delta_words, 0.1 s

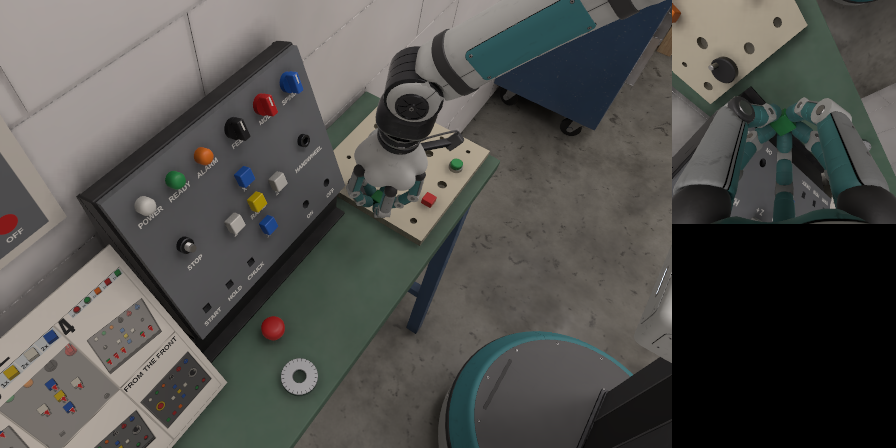R 93 696 524, -8 99 7, -59 1 -81, 18, tips 0 -18 146, 17 -6 146, 9 14 146, -9 14 146, -16 -5 145. Base. Camera 831, 3 83 56, 100 -4 0

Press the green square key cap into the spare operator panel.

R left 26 up 4 near 41 tipaway 5 tipleft 8 close 15t500515492i482506488m493482489r507482489l518504490 B500500500
